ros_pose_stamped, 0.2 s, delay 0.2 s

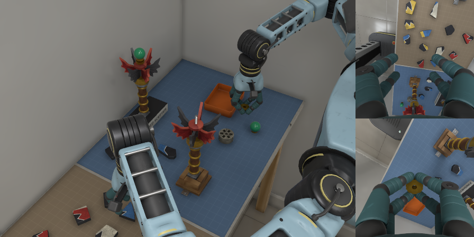R 370 -191 275, 0 0 -100, 84 54 0, 0, tips 19 -8 130, 19 8 129, -19 7 130, -19 -8 130. L 403 329 371, 0 0 -100, 99 15 0, 56, tips 18 36 131, 19 -36 131, -19 -36 131, -19 36 131. Base. Camera 75 723 1107, 37 -63 -68, -87 -50 0
right_pose: {position: {x: 0.3696, y: -0.1910, z: 0.2751}, orientation: {x: -0.477, y: -0.879, z: -0.002, w: 0.000}}
right_gripper: {position: 0.0001}
right_thumb: {thumb_x: 0.0195, thumb_y: -0.0080, thumb_z: 0.1300}
right_index: {index_x: 0.0186, index_y: 0.0083, index_z: 0.1295}
right_middle: {middle_x: -0.0186, middle_y: 0.0074, middle_z: 0.1296}
right_ring: {ring_x: -0.0186, ring_y: -0.0081, ring_z: 0.1296}
left_pose: {position: {x: 0.4027, y: 0.3289, z: 0.3708}, orientation: {x: 0.651, y: 0.759, z: 0.000, w: 0.001}}
left_gripper: {position: 0.0559}
left_thumb: {thumb_x: 0.0183, thumb_y: 0.0360, thumb_z: 0.1308}
left_index: {index_x: 0.0186, index_y: -0.0360, index_z: 0.1313}
left_middle: {middle_x: -0.0186, middle_y: -0.0360, middle_z: 0.1309}
left_ring: {ring_x: -0.0186, ring_y: 0.0361, ring_z: 0.1311}
base: {forward: 0.0000, left: 0.0000, turn_left: 0.000}

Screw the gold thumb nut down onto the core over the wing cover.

right_pose: {position: {x: 0.4235, y: -0.1242, z: 0.3487}, orientation: {x: -0.381, y: -0.924, z: 0.000, w: 0.000}}
right_gripper: {position: 0.0000}
right_thumb: {thumb_x: 0.0191, thumb_y: -0.0028, thumb_z: 0.1279}
right_index: {index_x: 0.0186, index_y: -0.0003, index_z: 0.1255}
right_middle: {middle_x: -0.0186, middle_y: -0.0013, middle_z: 0.1257}
right_ring: {ring_x: -0.0186, ring_y: 0.0010, ring_z: 0.1254}
left_pose: {position: {x: 0.4026, y: 0.3293, z: 0.3707}, orientation: {x: 0.651, y: 0.759, z: -0.001, w: 0.001}}
left_gripper: {position: 0.0561}
left_thumb: {thumb_x: 0.0183, thumb_y: 0.0368, thumb_z: 0.1307}
left_index: {index_x: 0.0186, index_y: -0.0368, index_z: 0.1308}
left_middle: {middle_x: -0.0186, middle_y: -0.0352, middle_z: 0.1310}
left_ring: {ring_x: -0.0186, ring_y: 0.0353, ring_z: 0.1313}
base: {forward: 0.0001, left: 0.0000, turn_left: 0.000}
